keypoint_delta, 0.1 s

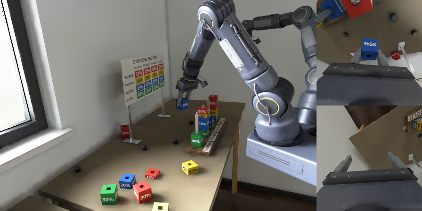R 527 169 1435, -11 99 13, -76 0 -65, 110. L 106 302 1069, -24 92 29, -78 0 -63, 44. Base. Camera 493, -2 29 96, 100 6 0

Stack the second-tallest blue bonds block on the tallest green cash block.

R500500500500500501500500501 L516476455508501493483501489 B500500500
